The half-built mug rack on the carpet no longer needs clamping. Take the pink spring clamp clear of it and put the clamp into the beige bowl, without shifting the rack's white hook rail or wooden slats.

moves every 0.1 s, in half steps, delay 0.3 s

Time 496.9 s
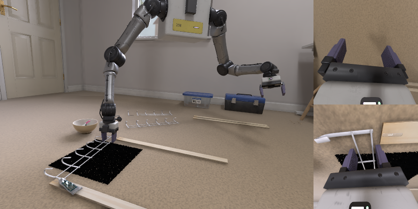C511 R438603476500600500598500480048e438483512 L676528496495585448413522545094e639488592

hold
hold
hold
hold
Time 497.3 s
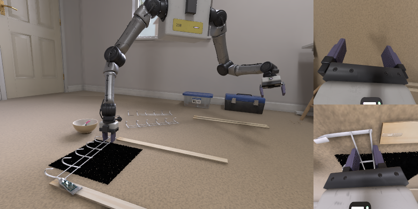C511 R438603476500600500598500480036e438483512 L676528496495585448413522545094e639488592

hold
R500496500
R500490500
R502486499502502499500
R502486496e482488496
R512490493500504500500e490492494
R524494489498508501500
R534498487498510501500
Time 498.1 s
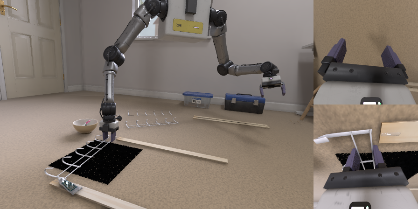C511 R438602476500600501598500479036e436482512 L676528496495585448413522545094e639488592

R539500487498510501500
R534500487498510501500
R530500488499510498500
R521500488497508499500
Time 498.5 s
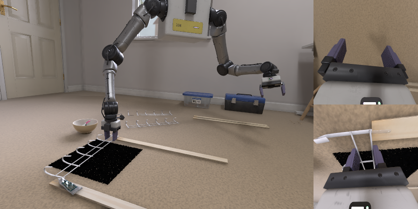C511 R443600474500600501596500473036e436482511 L676528496495585448413522545094e639488592

R513502490498506501500
R507502496
hold
hold
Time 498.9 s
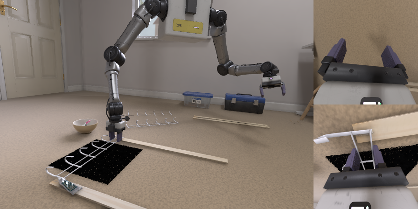C511 R449600472501600501595499468036e438483511 L676528496495585448413522545094e639488592

hold
hold
hold
hold
